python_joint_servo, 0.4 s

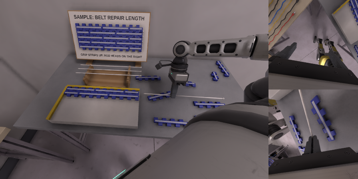R joints 55 84 -77 109 101 -83 -33, 273 -362 56, -34 25 -91, 74 -53 -42, 3. L joints -4 112 42 123 -50 105 -132, 269 300 371, 0 0 -100, 0 -100 0, 110. Torso joints 466. Base. Head -32 51. Camera 104 -40 484, 54 -33 -78, -53 -85 0
right.servo_j([0.954, 1.468, -1.339, 1.903, 1.769, -1.453, -0.578])
right.gripper.move(0.003)
left.servo_j([-0.077, 1.953, 0.726, 2.152, -0.878, 1.835, -2.305])
left.gripper.move(0.110)
torso.move(0.466)
base.move(0.000, 0.000, 0.000)
head.move(-0.554, 0.889)

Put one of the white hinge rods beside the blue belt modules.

right.servo_j([0.943, 1.415, -1.344, 1.884, 1.746, -1.438, -0.545])
right.gripper.move(0.000)
head.move(-0.552, 0.889)
